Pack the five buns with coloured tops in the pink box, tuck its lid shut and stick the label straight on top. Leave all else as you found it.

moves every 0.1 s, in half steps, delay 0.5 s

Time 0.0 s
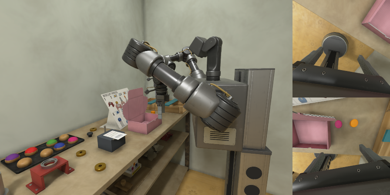C511 R525560567500600500525500597110e587476568 L523570464500600500525500597110e493487411

hold
R500496500 L500498500
R500490500e500490500 L500490500e500490500
R500480500e500478500 L500478500e500480500
R501468499e499466501 L500468500e500466500
R501458499e499460501 L501460499e500460500
R499448499e501452499 L501450499e501452499
R499440499e501448496 L501440499e504446496
R500444500e501448496 L499444499e503448497
R501450499e501452499 L499450499e501452499
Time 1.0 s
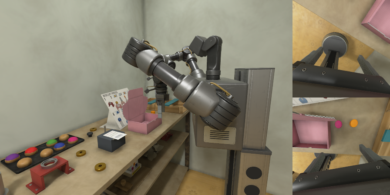C511 R525558568500600500524500597110e587474568 L523568464500600500525500597110e493485411

R500456500e500456500 L500456500e500456500
R500458500e500456500 L500456500e500456500
R500456500e500456500 L500456500e500456500
R501456499e500456500 L500456500e499456501
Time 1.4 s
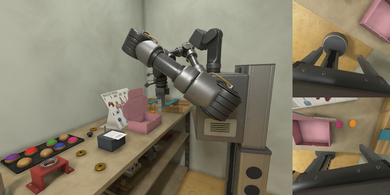C511 R525550567500600500524500597110e587465567 L523561464500600500525500597110e494476411

R500452500e500454500 L500452500e500454500
R500454500e500454500 L501456499e500454500
R500456500e499456501 L500456500e500456500
R500454500e500456500 L500456500e500456500
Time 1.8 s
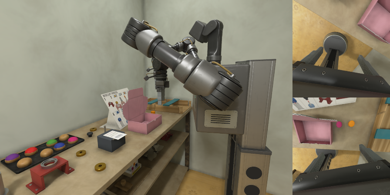C511 R525539567500600500524500597110e587456567 L523550464500600500525500597110e494467410

R500456500e500456500 L500454500e500456500
R500456500e500456500 L501456499e500456500
R501456499e500456500 L501456499e500456500
R501458499e499458501 L500458500e499458501
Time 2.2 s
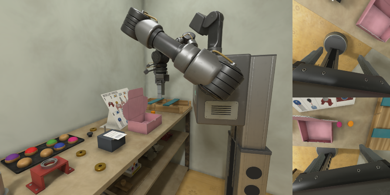C511 R525531567500600500524500597110e587447567 L523541464500600500525500597110e494458410

R500456500e499456501 L500458500e499456501
R500456500e499454501 L500456500e500454500
R499452499e500452500 L500454500e500452500
R500452497e500452500 L499452499e500454500
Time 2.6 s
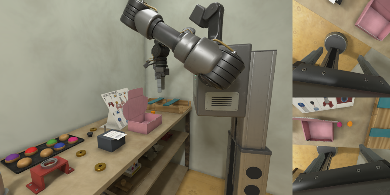C511 R525522568500600500524500597110e587439567 L523532464500600500525500597110e494450411

R501452499e500452500 L500452497e500454500
R500454500e500454500 L501454499e500454500
R500460500e500458503 L500460500e499458501
R500470500e498464506 L500470500e496464504
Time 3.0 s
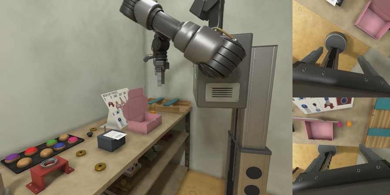C511 R525514568500600500524500597110e587430567 L523524464500600500525500597110e494441411

R500480500e499474504 L500480500e497476503
hold
hold
hold
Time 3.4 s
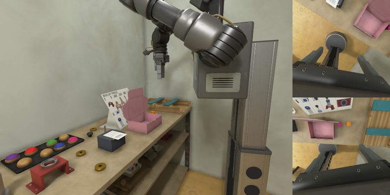C511 R525505567500600500524500597110e587421567 L523515464500600500525500597110e494432411

hold
R504498501
R507498507500502503500
R515500513499504504500
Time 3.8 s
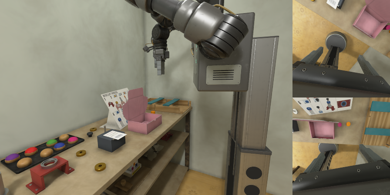C511 R525500567500600500525500597110e587416568 L523511464500600500525500597110e493427411

R521500519498504506500
R527502524496504507500e543514514
R528504525495506509500e551518515
R533508526494508510500e556526518
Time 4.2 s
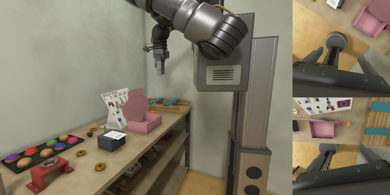C511 R525500568500600500524500597110e587416568 L523511464500600500525500597110e493427411

R535514523494506510500e561536522
R537518522492506512500e565542523
R537526519491504513500e565552526
R532532515488502513500e564562527
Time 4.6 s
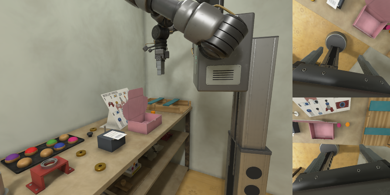C511 R529501572495600498527503596110e593419570 L523511464500600500525500597110e493427411

R527540508488500513500e557572529
R520546499487498515500e553580528
R511552488485494516500e544586528
R500554479484490515500e533590529
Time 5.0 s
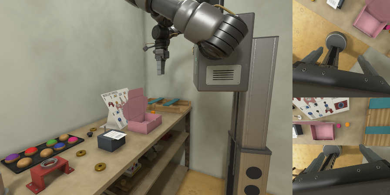C511 R536504576488599493531510595110e605425575 L523511464500600500525500597110e493427411

R488556468484486515500e518598531
R476554458485484516500e503602530
R464552447485480516500e490600529
R455546439488476516500e472594526
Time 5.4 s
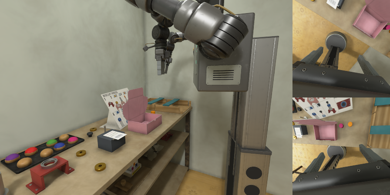C511 R540510578479597486530520593110e617438580 L523511464500600500525500597110e493427411

R448540432491470516500e458588527
R441530424494468516500e442580523
R438522419495464517500e434570517
R438514419498464517500e424554513 Le500500500
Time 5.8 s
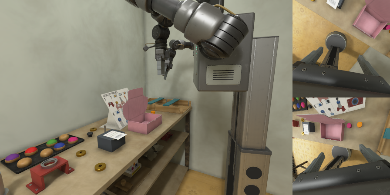C511 R538522571470591472517534593110e621457586 L523511464500600500525500597110e493427411

R440506417504462517500e416540514
R441498419508460518500e410526508
R445494420510460516500e406512507
R450490427511462515500e411498501
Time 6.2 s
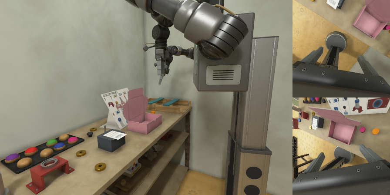C511 R528529558467586461495540591110e614474591 L523511464500600500525500597110e493427411

R456484435515464513500e412490494
R464482441518466513500e417478494
R468482445518468513500e424472489
R473484455519470512500e431466487
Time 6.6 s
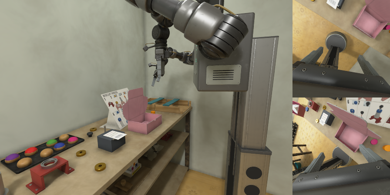C511 R517531542469583454467536587110e598483593 L523511464500600500525500597110e493427411

R478482462518472510500e440464487
R481484470519476509500e447462488
R484486475516480509500e458466487
R487488481515484508500e465466485
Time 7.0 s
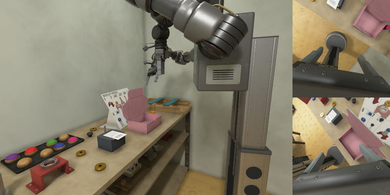C511 R509528530472585456444523580110e581482592 L523511464500600500525500597110e493427411

R491490486513486506500e474472490
R494490489510490504500e477478490
R495492493509492502500e483482493
R497496495e490488496
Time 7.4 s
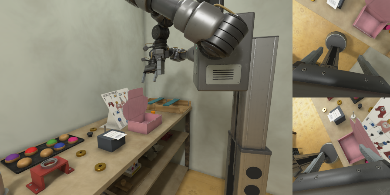C511 R504525523473588461430509570110e569475590 L523511464500600500525500597110e493427411

hold
hold
hold
hold
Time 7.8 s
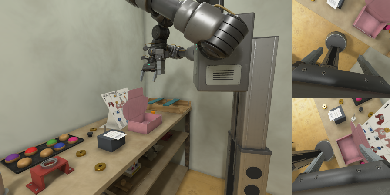C511 R503523520473590466423501564110e563469587 L523511464500600500525500597110e493427411

B500500499
B500500495
B501500489
B502500482
B502500476
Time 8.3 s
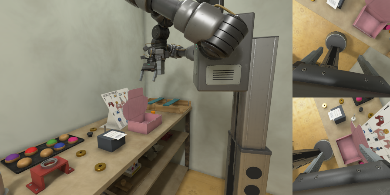C511 R502523520473591467423500563110e561468587 L523511464500600500525500597110e493427411

R500500503 B502500470
B502500464
B503500459
B504500453
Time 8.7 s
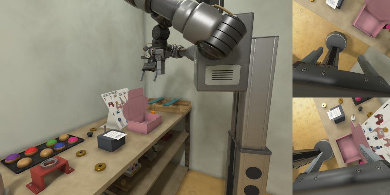C511 R504523521473591468424500565110e563468587 L523511465500600500526500596110e493427412

R502500501 B504500448
L501500503 B504500442
B505500438
B505500433
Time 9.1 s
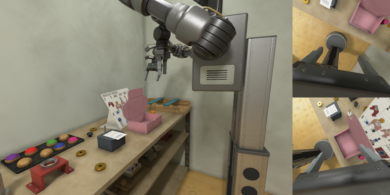C511 R511523529470591470430500571110e575468589 L526511472500600500535500594110e491427421

B505500429
B505500425
R503498499 B506500422
B507500419
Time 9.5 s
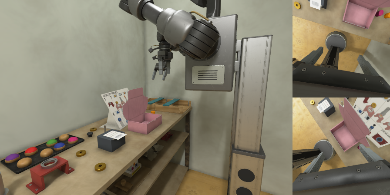C511 R526523542466591475442500581110e597468591 L531511483500600500549500587110e489427436

B507500415
B507499413
B506499412
B507499410
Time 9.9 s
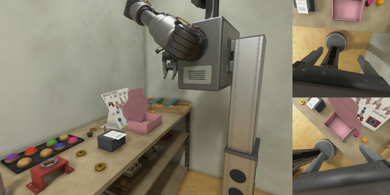C511 R545523553462591482457500590110e627468588 L540511494500600500563500577110e491427458

B507499410
B507499408
B507499409
B507499408
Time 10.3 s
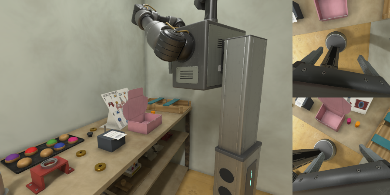C511 R576523563459591492482500598110e661468577 L556511507500600500582500558110e498427483

B507499410
B506499410
B506499412
B506499415
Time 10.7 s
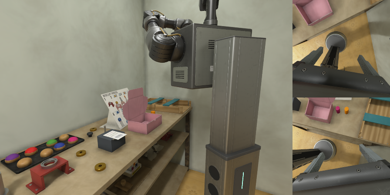C511 R608523564458591503508500600110e693468556 L574511516500600500594500535110e511427507

B507499417
B506499421
B506499424
B505499428
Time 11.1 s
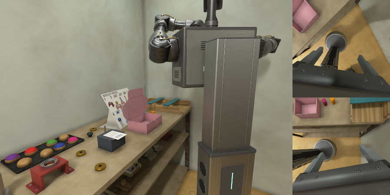C511 R639523557460591514533500594110e719468528 L594511519500600500600500510110e531427527

B505499430
B505499436
B505499440
B504500446
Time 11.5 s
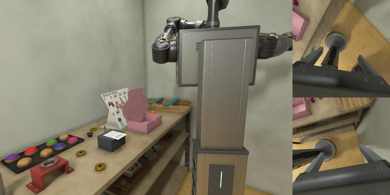C511 R665523544464591523554500584110e736468496 L612511518500600500599500486110e553427540

R498500503 B503500450
B503500456
B503500461
B502500467
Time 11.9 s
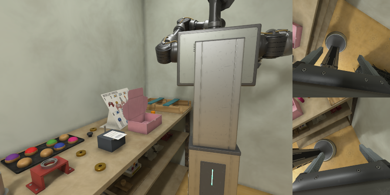C511 R684523529470591529570500572110e745468467 L627511513500600500595500467110e574427547

B502500473
R497500501 B501500479
L496500503 B501500486
R497500503 B500500492
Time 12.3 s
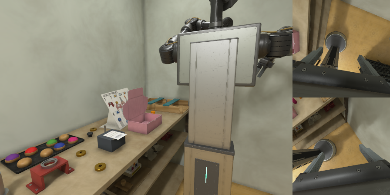C511 R695523517474591533579500562110e747468446 L636511509500600500589500455110e589427549

B498500497
B488500497
B475500496
B460500493
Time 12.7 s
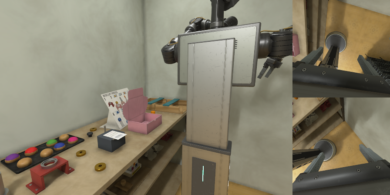C511 R700523509476591535583500556110e747468434 L641511506500600500586500448110e598427549

B449500489
B440501487
B436501487
B435501489
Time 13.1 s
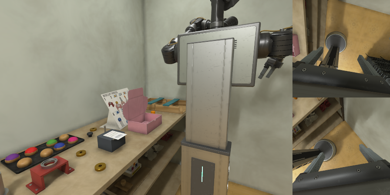C511 R699524507476591535584501555110e746468431 L641511504500600499585500448110e599427548

B438500491
B445500491
B455500492
B468500493
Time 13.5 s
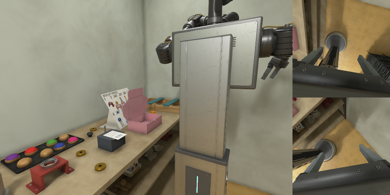C511 R689523485478591536585500553110e735468411 L630510483500600500584500445110e591427532

B482500497
B494500502
B500500511
B501500524
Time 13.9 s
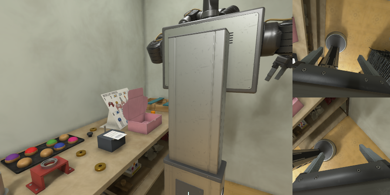C511 R678523464479591536586500551110e721468386 L619510464500600500583500443110e579427510

B500500537
R494496500 B500500548
R492496499 L492496499 B500500557
R496498503 B500500565
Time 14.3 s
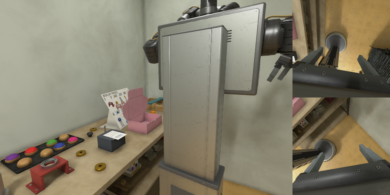C511 R674523455479591537587500550110e715468376 L614510455500600500582500442110e576427502

R500502504500498500500 L500500504 B500500572
R500502504 B500500577
B500500582
R496498499 B500500583
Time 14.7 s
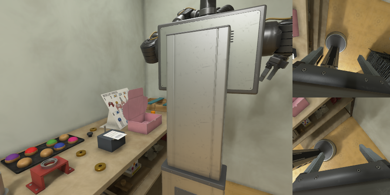C511 R667523468475591534581500559110e717468390 L609511461500600500587500451110e567427504

B500500584
B500500583
B500500579
B501500573
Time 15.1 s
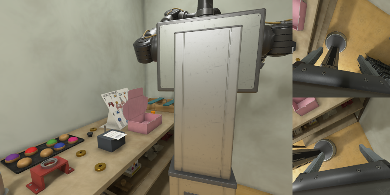C511 R651523489468591528566500575110e716468422 L595511471500600500596500471110e546427504

B501500567
B500500559
B500500550
L501500497 B500500539
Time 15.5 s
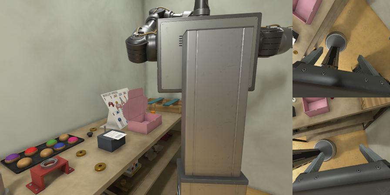C511 R627523509463591520547500588110e706468459 L577510478500600500600500494110e522427498

R504498498 B500500527
B500500516
R505500498500502500500 L504500500
R504500498
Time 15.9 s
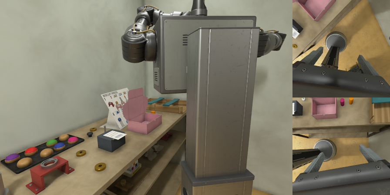C511 R606523520460591512530500595110e692468487 L562511480500600500599500513110e504427489

L502500499
hold
hold
hold
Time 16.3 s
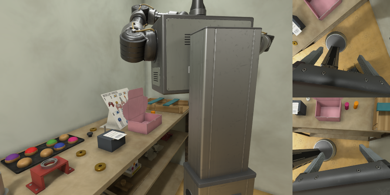C511 R598523523459591510523500597110e684468498 L557511480500600500598500520110e496427484

E505500
E523499
E551499
E584498
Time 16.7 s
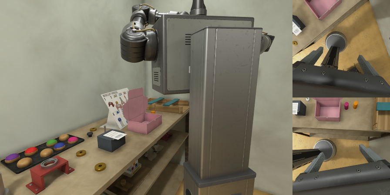C511 R598523523459591510524500597110e684468498 L557511480500600500598500519110e497427484

E615497
E641496
E657496
E664496
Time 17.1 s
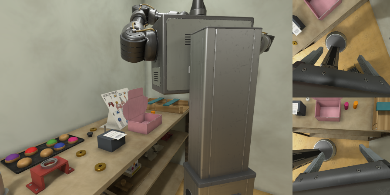C511 R598523523459591510524500597110e684468498 L557511480500600500598500519110e497427484

E660496
E647497
E626497
E597498
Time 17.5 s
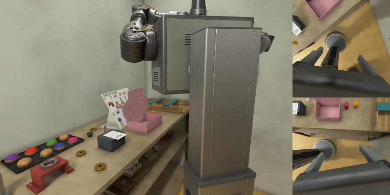C511 R598523523459591510524500597110e684468498 L557511480500600500598500519110e497427484

E561498
hold
hold
hold
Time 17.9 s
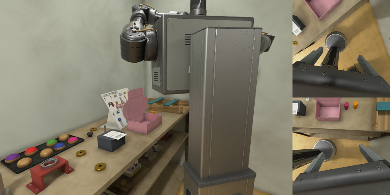C511 R598523523459591510524500597110e684468498 L557511480500600500598500519110e497427484

hold
hold
hold
L488506503500496500500e490492494
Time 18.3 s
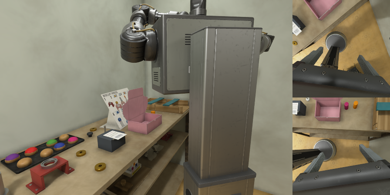C511 R598523523459591510524500597110e684468498 L557511480500600500598500519110e497427484

L474512506497492499500e475488494
L445522514496486500500e450500502
L422532518494480501500
L401542522494474501500
L392546522494470501500
L388546520495470503500
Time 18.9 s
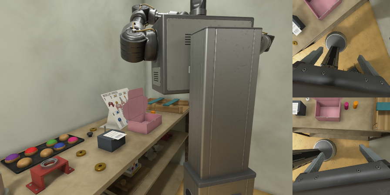C511 R598523523459591510524500597110e684468498 L557511480500600500598500520110e496427484

L389544517496468505500
L388544515497468507500
L388544511497468507500e407528485
L387544509500470507500e419508474
